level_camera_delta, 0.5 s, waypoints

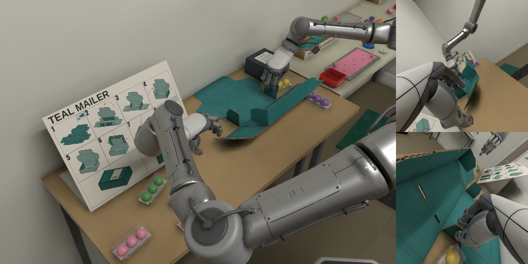R 289 861 1191, -10 99 9, -68 0 -73, 0, tips 17 42 134, 25 57 135, 7 57 135, -12 55 131. L 31 775 795, 30 90 32, -62 44 -66, 61, tips 12 -13 134, 24 -89 136, 6 -90 136, -11 -90 131. Base. Camera 916, 0 68 73, 100 0 0

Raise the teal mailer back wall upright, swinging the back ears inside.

R496496495500500500501t502520491i498489495m499495497r500497499 L500500500500500500501t500500500i500500500m500500500r500500500 B500500500
